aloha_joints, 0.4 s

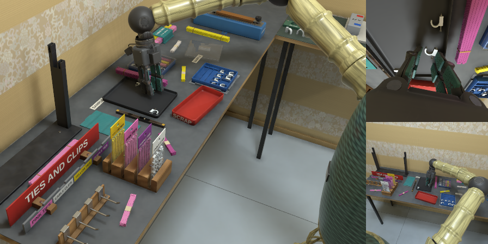R joints 116 38 58 85 -54 -84 -118, 801 -224 31, -24 11 -97, -44 -90 0, 33. Torso joints 432. Base. Camera 343 949 841, 22 -77 -60, -94 -33 8
[2.018, 0.661, 1.012, 1.476, -0.951, -1.471, -2.052, 0.29, 0.432, 0.000, 0.000, 0.000]

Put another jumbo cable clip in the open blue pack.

[2.020, 0.662, 1.012, 1.475, -0.949, -1.474, -2.053, 0.17, 0.432, 0.000, 0.000, 0.000]
